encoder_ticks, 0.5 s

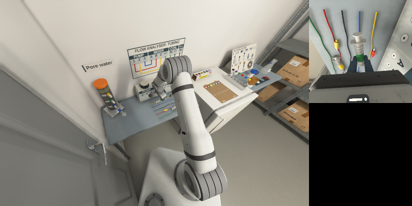R joints -29 52 93 -30 33 97, 621 235 72, 21 -19 -96, 70 72 1, 20. Torso joints 578. Camera -2 167 802, 60 14 -79, 23 -97 0
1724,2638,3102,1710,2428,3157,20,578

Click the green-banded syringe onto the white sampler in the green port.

1643,2479,3307,1855,2184,2706,0,578
